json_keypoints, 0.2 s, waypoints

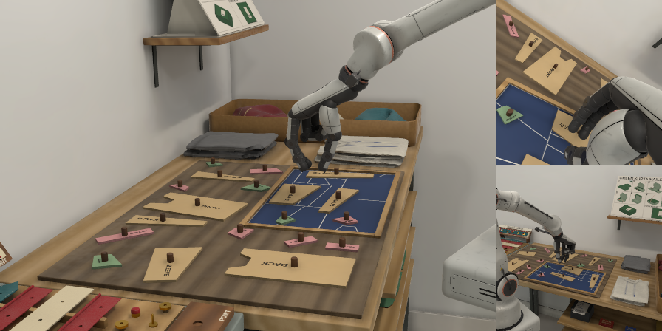R 518 129 105, 1 0 -100, 97 25 0, 20, tips 22 46 176, 33 87 178, 9 87 178, -14 57 94, -30 55 85. Base. Camera -323 1276 503, 65 -71 -27, -75 -66 -3
{"arm": {"points": [517.8, 129.5, 225.4, 499.0, 124.2, 105.3, 538.0, 134.1, 105.5], "thumb": [21.6, 45.6, 176.5], "index": [33.4, 87.0, 178.0], "middle": [9.0, 87.3, 177.8], "ring": [-14.1, 56.9, 94.4], "little": [-30.5, 55.3, 84.7]}, "base": [0.0, 0.0, 0.000]}

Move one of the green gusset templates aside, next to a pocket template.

{"arm": {"points": [517.8, 129.9, 203.4, 498.8, 124.1, 83.3, 538.2, 134.1, 83.5], "thumb": [21.7, 45.0, 176.5], "index": [33.5, 87.0, 178.2], "middle": [8.5, 87.4, 178.1], "ring": [-14.2, 56.3, 94.0], "little": [-29.8, 54.7, 84.8]}, "base": [-0.1, -0.2, 0.000]}
